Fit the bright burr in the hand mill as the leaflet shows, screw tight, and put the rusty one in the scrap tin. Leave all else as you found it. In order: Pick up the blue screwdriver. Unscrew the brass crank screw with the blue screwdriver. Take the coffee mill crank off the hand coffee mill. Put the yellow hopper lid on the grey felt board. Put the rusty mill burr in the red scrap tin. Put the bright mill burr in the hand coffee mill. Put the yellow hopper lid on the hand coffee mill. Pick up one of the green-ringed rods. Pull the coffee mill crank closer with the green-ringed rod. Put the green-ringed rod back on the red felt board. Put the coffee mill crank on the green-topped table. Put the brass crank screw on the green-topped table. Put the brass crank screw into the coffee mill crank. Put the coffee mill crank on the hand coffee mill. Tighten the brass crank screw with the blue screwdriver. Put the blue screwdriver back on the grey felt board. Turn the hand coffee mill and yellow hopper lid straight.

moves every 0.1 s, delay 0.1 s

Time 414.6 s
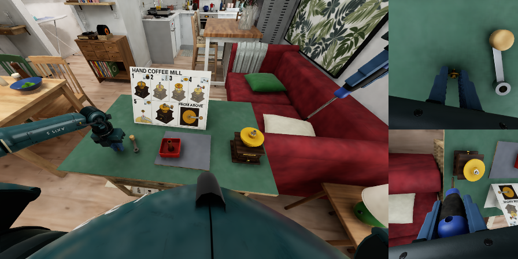C548 R598539319478597512404481481032e630523250 L408633333500600500600500503018e376553270 E505548

hold
hold
L500499500
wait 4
L500502500
L500503500
L500504500
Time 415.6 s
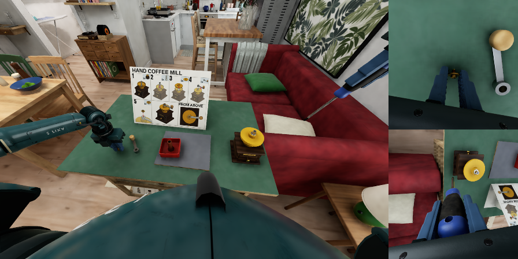C548 R598539319478597512404481481032e630523250 L408633333500600500600500504018e376553270 E505548

L500504500
L500504500
L500504500
L500503500
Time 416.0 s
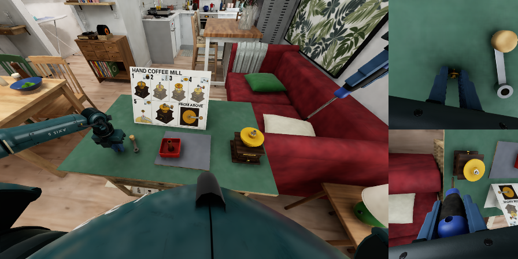C548 R598539319478597512404481481032e630523250 L408635333500600500600500503018e376553270 E505548

L500503500
L500500500
hold
hold
